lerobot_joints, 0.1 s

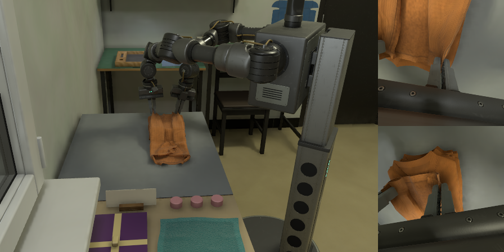R joints 88 5 -105 91 -65 -13 50, 530 0 95, 19 14 -97, -79 -56 -24, 4. L joints 90 -6 -121 44 -68 27 89, 629 64 97, -8 -5 -100, 81 58 -9, 5. Torso joints 733. Base. Camera -252 1362 770, 42 -80 -43, -88 -48 3
{"right_j1.pos": 88.0, "right_j2.pos": 5.0, "right_j3.pos": -105.3, "right_j4.pos": 91.5, "right_j5.pos": -65.5, "right_j6.pos": -13.0, "right_j7.pos": 49.9, "right_grip.pos": 4, "left_j1.pos": 90.5, "left_j2.pos": -6.0, "left_j3.pos": -120.8, "left_j4.pos": 43.6, "left_j5.pos": -68.2, "left_j6.pos": 27.3, "left_j7.pos": 89.0, "left_grip.pos": 4, "t1.pos": 733.3, "forward.pos": 0.0, "left.pos": 0.0, "turn_left.pos": 0.0}

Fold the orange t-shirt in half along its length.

{"right_j1.pos": 87.8, "right_j2.pos": 5.5, "right_j3.pos": -105.4, "right_j4.pos": 91.1, "right_j5.pos": -65.1, "right_j6.pos": -13.1, "right_j7.pos": 49.2, "right_grip.pos": 5, "left_j1.pos": 90.0, "left_j2.pos": -7.0, "left_j3.pos": -121.6, "left_j4.pos": 41.8, "left_j5.pos": -67.8, "left_j6.pos": 27.9, "left_j7.pos": 88.5, "left_grip.pos": 0, "t1.pos": 733.3, "forward.pos": 0.0, "left.pos": 0.0, "turn_left.pos": 0.0}
